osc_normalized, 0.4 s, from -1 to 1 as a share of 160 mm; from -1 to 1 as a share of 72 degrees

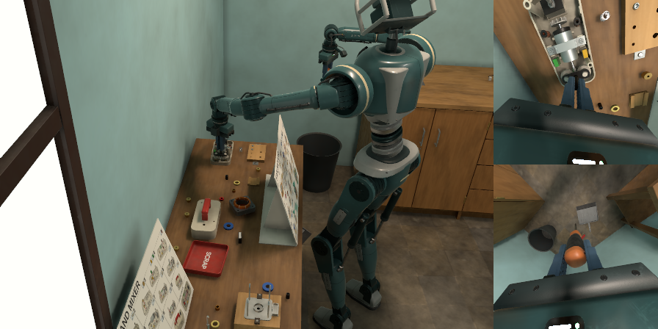R 499 -301 229, -1 -1 -100, -17 98 -1, 30. L 555 330 74, 0 -1 -100, -98 -19 0, 6. Base. Camera -844 1594 1275, 58 -59 -56, -70 -71 2

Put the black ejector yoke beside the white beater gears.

[0.000, 0.000, 0.000, 0.000, 0.000, 0.000, 1.00, 0.001, -0.002, -0.046, 0.000, 0.000, 0.000, 0.99, 0.000, 0.000, 0.000]
